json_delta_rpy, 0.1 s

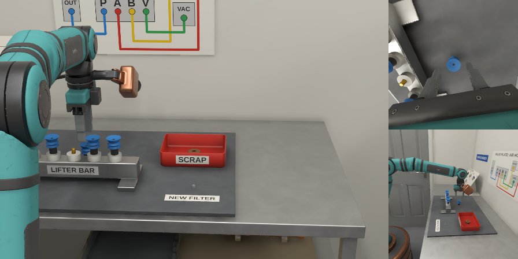R 729 320 83, 0 0 -100, 93 35 0, 55. Camera -323 -476 616, 84 39 -38, 42 -91 -1

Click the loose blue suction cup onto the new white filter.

{"arm": {"position": {"x": 0.3, "y": 1.0, "z": -14.1}}}
